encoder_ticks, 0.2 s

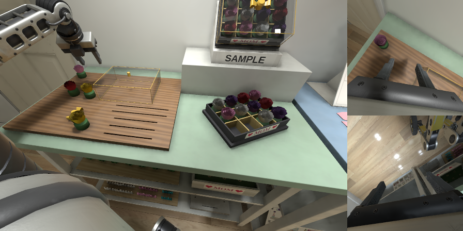R joints 134 105 -105 141 -74 115 -139, 220 -360 93, 0 0 -100, 0 100 0, 110. L joints 89 89 -74 80 -108 79 32, 424 651 114, 37 33 -87, 67 -75 0, 57. Torso joints 224. Base. Head 32 42. Camera 110 44 343, 62 39 -68, 53 -85 0
3570,3238,851,3648,1201,3358,466,110,3056,3060,1211,2962,814,2951,2415,57,224,0,0,2048,2414,2531

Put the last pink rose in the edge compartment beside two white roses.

3570,3238,851,3648,1201,3358,466,110,3047,3035,1224,2818,820,2920,2319,60,224,0,0,2048,2414,2531
